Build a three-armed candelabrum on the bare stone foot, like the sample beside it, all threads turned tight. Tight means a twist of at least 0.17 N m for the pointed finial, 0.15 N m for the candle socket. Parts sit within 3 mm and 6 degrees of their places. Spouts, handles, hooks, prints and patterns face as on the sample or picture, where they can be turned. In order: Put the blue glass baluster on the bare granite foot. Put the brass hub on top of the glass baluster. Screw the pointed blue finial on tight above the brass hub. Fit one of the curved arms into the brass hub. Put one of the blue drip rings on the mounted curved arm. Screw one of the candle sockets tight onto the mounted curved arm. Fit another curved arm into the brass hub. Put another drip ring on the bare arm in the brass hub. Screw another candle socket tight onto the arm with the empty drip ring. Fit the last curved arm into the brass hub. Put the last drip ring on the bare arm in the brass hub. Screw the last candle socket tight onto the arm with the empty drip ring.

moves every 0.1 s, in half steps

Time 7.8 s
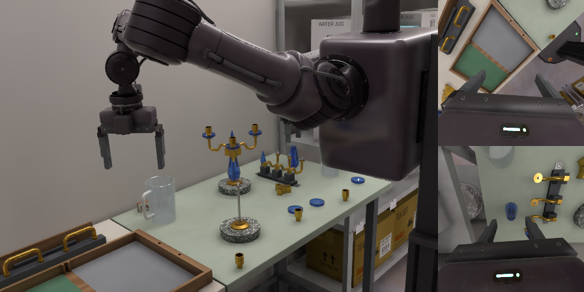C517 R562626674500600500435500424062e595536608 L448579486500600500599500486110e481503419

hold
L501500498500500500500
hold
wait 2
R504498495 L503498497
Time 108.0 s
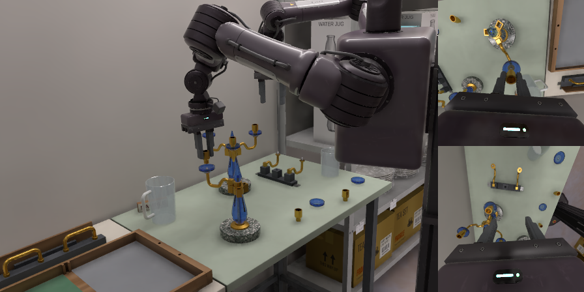C517 R538579628501600500583499444062e611502623 L483600558503600499415502448022e496509487

L502502497500498500500
hold
hold
hold
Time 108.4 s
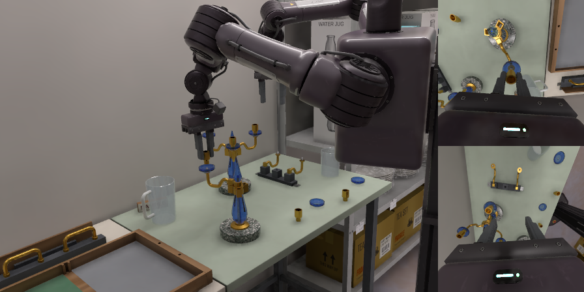C517 R538579628501600500583499444062e611502623 L484600558503600499415502447022e496510487

L501502496
L502506494
L503508495
L502506497
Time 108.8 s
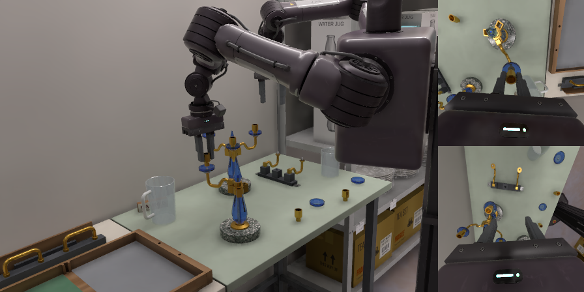C517 R538579628501600500583499444062e611502623 L484602558503600499415502447022e495511487

L501506498
L501508498
L502508497
L501508496
